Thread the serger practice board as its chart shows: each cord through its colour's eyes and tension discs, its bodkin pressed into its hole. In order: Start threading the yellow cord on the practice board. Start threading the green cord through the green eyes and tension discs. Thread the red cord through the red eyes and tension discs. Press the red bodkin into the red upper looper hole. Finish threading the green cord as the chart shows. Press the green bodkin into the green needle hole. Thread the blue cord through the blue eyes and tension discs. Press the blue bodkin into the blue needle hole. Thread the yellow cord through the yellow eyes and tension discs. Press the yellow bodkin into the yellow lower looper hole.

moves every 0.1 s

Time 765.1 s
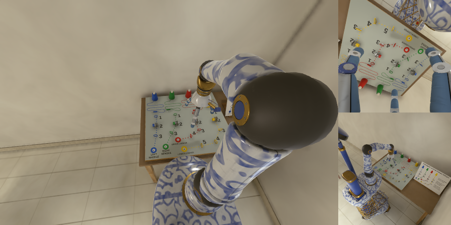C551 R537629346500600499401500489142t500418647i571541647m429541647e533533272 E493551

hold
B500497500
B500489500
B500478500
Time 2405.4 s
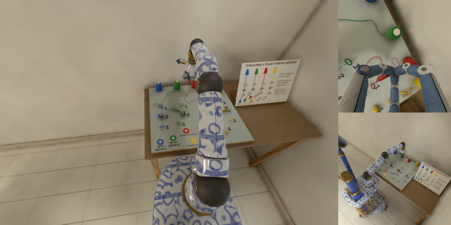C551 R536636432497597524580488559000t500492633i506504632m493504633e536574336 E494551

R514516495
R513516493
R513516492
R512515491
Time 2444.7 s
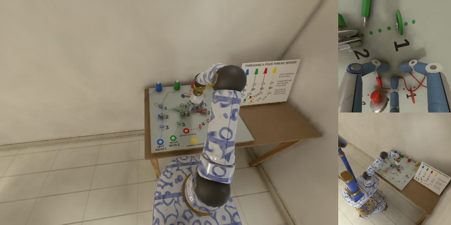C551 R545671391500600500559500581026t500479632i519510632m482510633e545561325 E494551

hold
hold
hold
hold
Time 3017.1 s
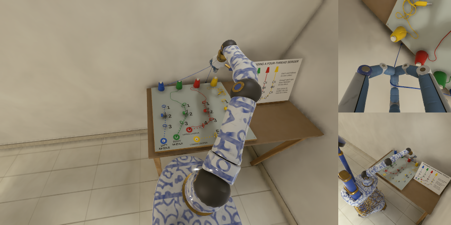C551 R582624446509581558407527477000t500493633i506504634m493504633e567576329 E494551

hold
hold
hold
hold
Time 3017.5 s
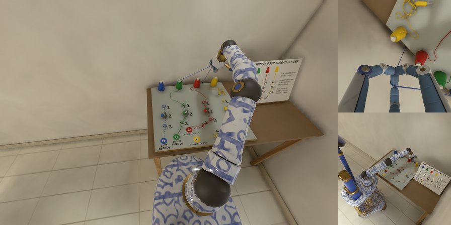C551 R582624446509581558407527477000t500493633i506504634m493504633e567576329 E494551

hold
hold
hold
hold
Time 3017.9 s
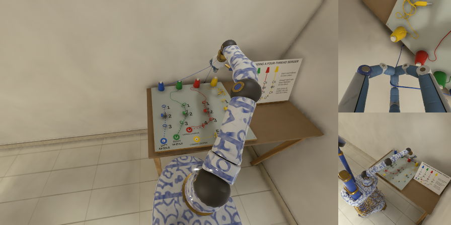C551 R582624446509581558407527477000t500493633i506504634m493504633e567576329 E494551

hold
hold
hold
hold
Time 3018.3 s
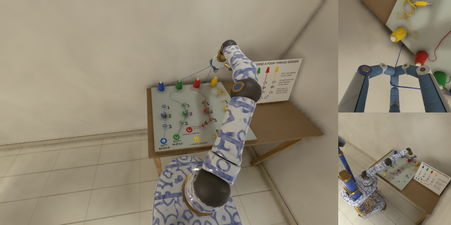C551 R582624446509581558407527477000t500493633i506504634m493504633e567576329 E494551

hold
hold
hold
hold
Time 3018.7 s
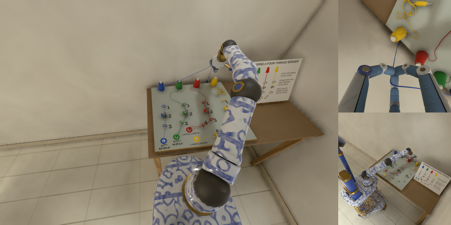C551 R582624446509581558407527477000t500493633i506504634m493504633e567576329 E494551

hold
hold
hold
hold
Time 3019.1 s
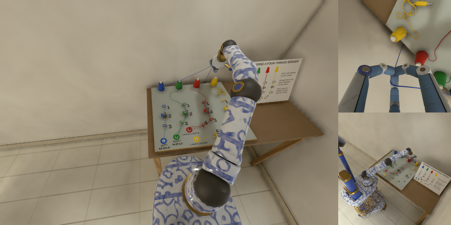C551 R582624446509581558407527477000t500493633i506504634m493504633e567576329 E494551

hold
R500497500
R499493501501500500500
R499492501502500500500
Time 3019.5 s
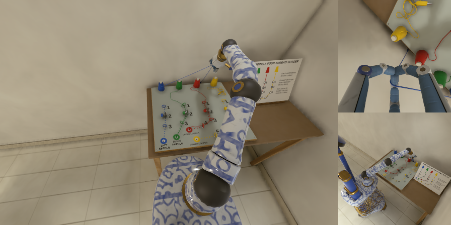C551 R582623446509581558407528477000t500493633i506504634m493504633e567576329 E494551

R499491501
R499491501501500500500
R498490501502500500500
R498489501502500499500
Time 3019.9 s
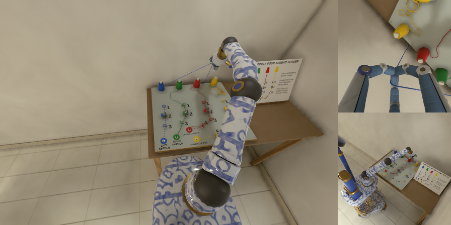C551 R581619447509579560407528477000t500493633i506504634m493504633e567575328 E494551

R499488501502500499500
R498488501502500500500
R499488501502500500500
R499487500502500500500
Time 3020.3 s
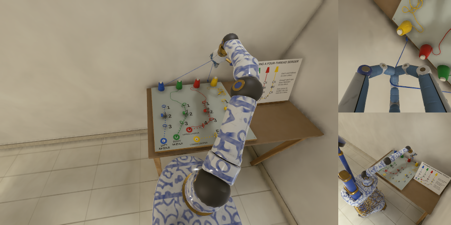C551 R580613447510577562407530478000t500493633i506504634m493504633e566573328 E494551

R498487500
R499486499501500500500
R499487499501500500500
R499486499501500501500
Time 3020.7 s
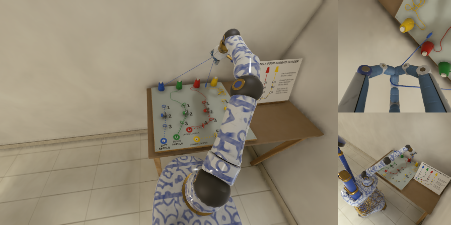C551 R580608447510576564407530479000t500493633i506504634m493504633e565572327 E494551

R499486499501500501500
R499487498
R499487497501499500500
R498487496
